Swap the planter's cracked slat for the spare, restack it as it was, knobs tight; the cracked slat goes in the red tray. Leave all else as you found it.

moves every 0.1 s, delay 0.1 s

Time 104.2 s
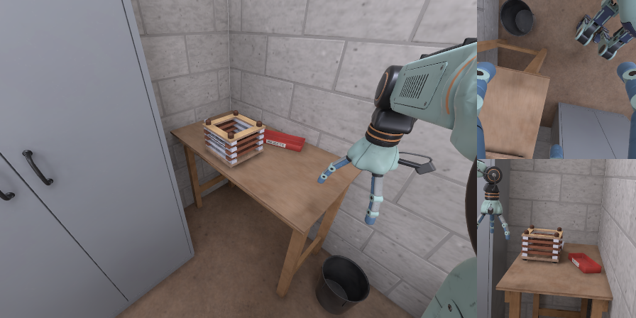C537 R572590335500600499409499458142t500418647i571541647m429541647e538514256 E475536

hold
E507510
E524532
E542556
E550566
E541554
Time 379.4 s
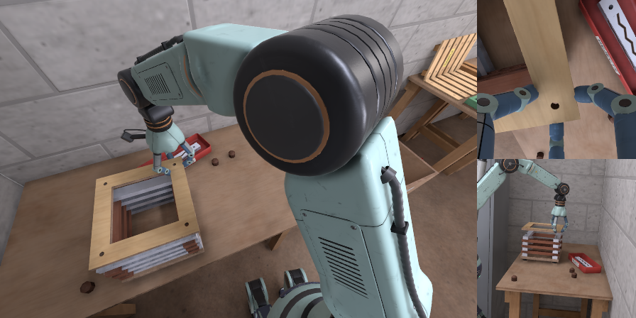C554 R450620332498600494541506591044t500469646i525515645m475515645e513525282 E487553

R496501498
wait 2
R500499500i459472466
hold
R500500500
R500503501499501501500
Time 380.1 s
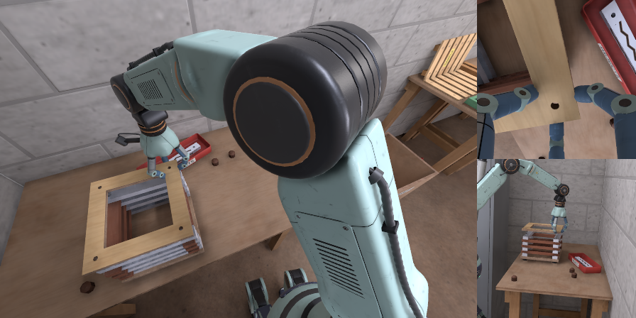C554 R447621330498600494540506591044t500469646i525515645m475515645e512526282 E487553

R500506501499501502500
R501507501499500502500
R501506500
R500506499
R500505499
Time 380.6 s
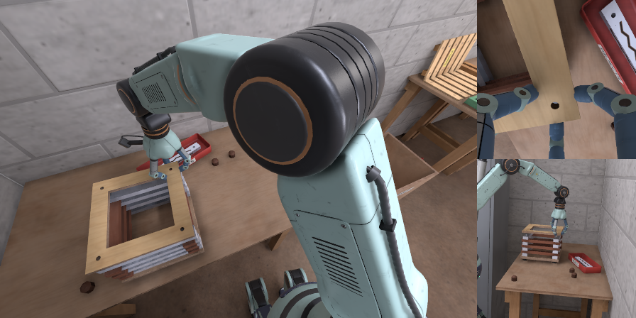C554 R447624331496600494541507591044t500469646i525515645m475515645e512526283 E487553

R500504500
R500503501
hold
hold
hold
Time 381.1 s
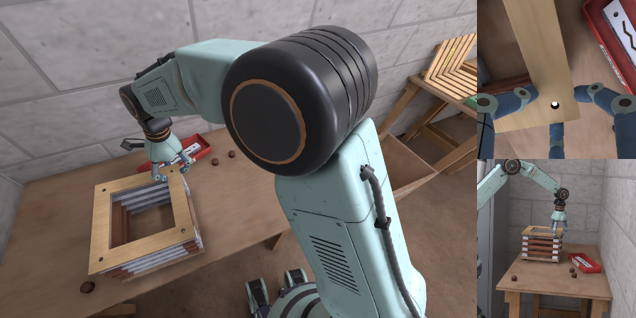C554 R447626331496600494541507591044t500469646i525515645m475515645e511527284 E487553

R500505499498500500500
R500509499498500499500
R500508500
R500505500
hold
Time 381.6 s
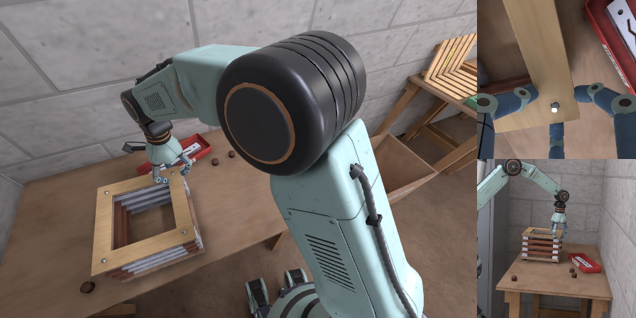C554 R447630331497600493541507591044t500469646i525515645m475515645e510529285 E487553

Rt500542474i459472467m541472467
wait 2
R500500500500500500500t500524490i476484488m524484488
R500499500t500499500i499500500m501500500
Rt500498500i501501500m499501500
R500496500t500496500i503502500m497502500
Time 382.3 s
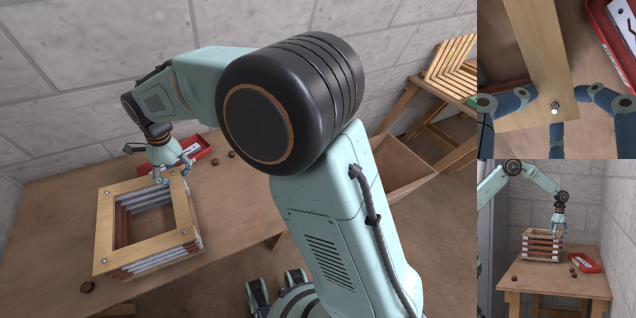C554 R447630331498600494541506591045t500468646i526515645m474515645e509529285 E487553

R500488500501500499500t500491499i509505500m491505500
R500479500503500499500t500488500i512506501m488506501
R502473502504497499500t500492500i510505501m491505501
R506471506504493498500i505503501
R510481514503488498500
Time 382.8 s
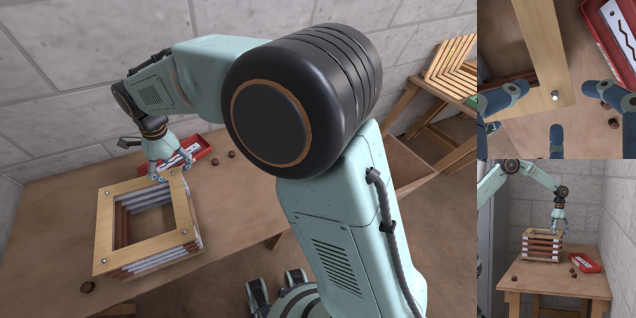C554 R447622331499600498539503592070t500456646i537521646m463521646e512526282 E487553

R512493519501484499500
R514500522500482500500
R514500522500481500500
R515501521500481500500
R514503521500482500500
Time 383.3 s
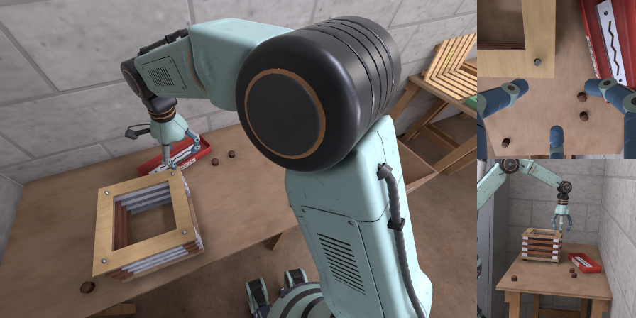C554 R454617341500600500511500599072t500456646i538522647m462522646e514526284 E487553

R513508521501482500500
R514514521501482499500
R515522521500481499500
R514528521500481500500
R513535522501482500500
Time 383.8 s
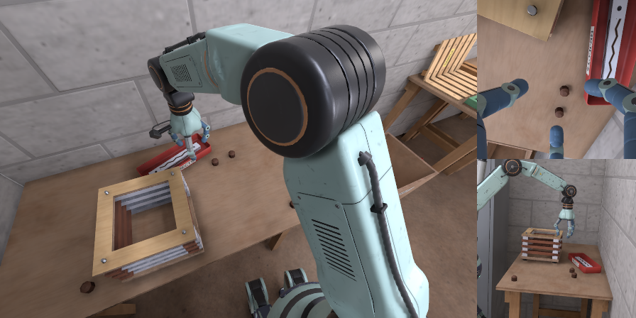C554 R462623353500600500476501597072t500456646i538522647m462522646e515530290 E487553

R514540522501482500500
R514542521500481500500
R514542521500481500500
R513540520501483500500
R511536517501485500500
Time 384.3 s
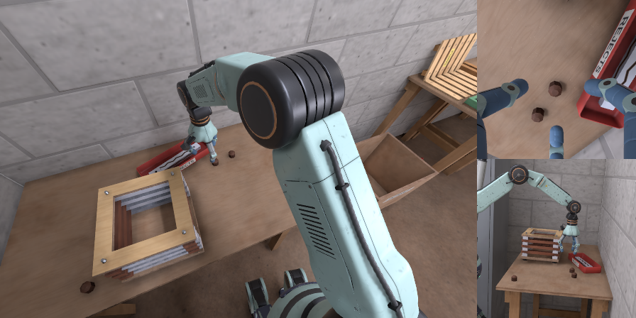C554 R470646365500600499441500581073t500456646i538522647m462522646e513542303 E487553

R508527513501489500500
R505517508501493500500
R504510505500496500500
R502505502500498500500
hold
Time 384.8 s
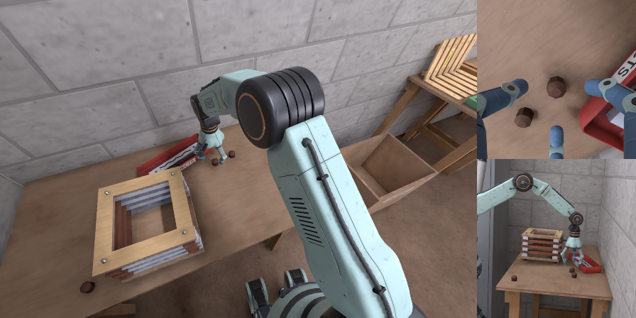C554 R474657371500600500429500571073t500456646i538522647m462522646e513548308 E487553

hold
hold
R500510500t500512500i490494500m510494500
R499520500
R499524500t500512500i489494500m510494500
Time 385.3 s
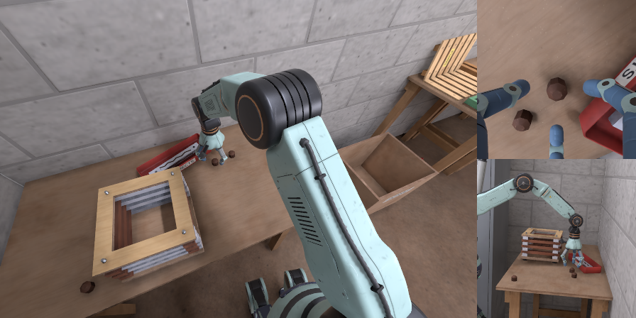C554 R474661371500600500429500570063t500461647i534520647m466520647e512549308 E487553

R499521500500499500500t500512500i489493500m510494500
R500512500t500512500i489493500m510494500
Rt500511500i490494500m510494500
Rt500503499i494497498m505497499
R500500500t500503500i497498499m503498500
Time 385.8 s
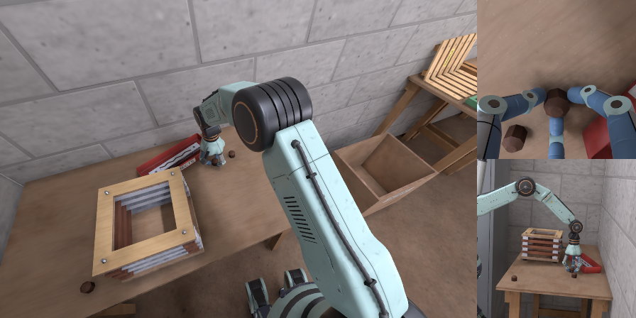C554 R473668371500600500428500569029t500479647i519511647m480511647e511553311 E487553

Rt500503499i495497498m504498498
Rt500508497i491495496m509495496
Rt500511495i486492493m514492493
hold
hold
